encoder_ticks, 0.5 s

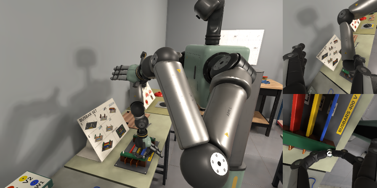R joints 79 6 -123 99 -58 -12 -5, 359 -14 900, -7 -1 -100, -99 -10 7, 10, tips 0 -16 129, 23 102 130, 0 12 130, -23 102 130. L joints 41 49 -11 144 -69 0 163, 433 48 1381, 37 -85 -37, -88 -21 -42, 126, tips 0 76 145, 23 -74 147, 0 -74 147, -23 -74 147. Torso joints 931. Base. Camera 395 782 1548, -2 -95 -31, -100 2 1
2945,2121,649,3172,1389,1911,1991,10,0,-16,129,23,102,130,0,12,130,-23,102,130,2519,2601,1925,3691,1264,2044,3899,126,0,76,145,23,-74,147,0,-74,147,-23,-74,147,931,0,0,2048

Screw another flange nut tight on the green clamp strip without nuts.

2904,2160,705,3175,1356,1875,2246,0,0,-9,125,23,90,139,0,2,125,-23,89,139,2519,2601,1925,3690,1264,2044,3899,126,0,76,145,23,-74,147,0,-74,147,-23,-74,147,931,0,0,2048
